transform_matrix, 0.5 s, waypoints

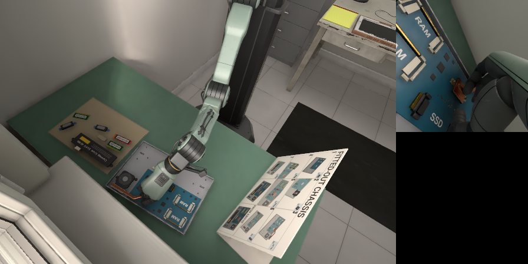R 796 37 18, -2 -48 -88, 100 0 -3, 16, tips 22 31 129, 23 80 128, 7 52 90, -13 49 79. Base. Camera 991 291 836, -52 -24 -82, -51 86 7
matrix: -0.010 1.000 -0.023 0.796 0.875 -0.003 -0.483 0.037 -0.483 -0.025 -0.875 0.018; gripper: 0.016; thumb: 0.022 0.031 0.129; index: 0.023 0.080 0.128; middle: 0.007 0.052 0.090; ring: -0.013 0.049 0.079
base: 0.000 0.000 0.000

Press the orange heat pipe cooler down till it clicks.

matrix: -0.030 0.999 -0.043 0.794 0.871 0.005 -0.491 0.040 -0.490 -0.052 -0.870 0.038; gripper: 0.017; index: 0.022 0.084 0.133; middle: 0.008 0.052 0.089; ring: -0.014 0.049 0.079
base: 0.000 0.000 -0.001
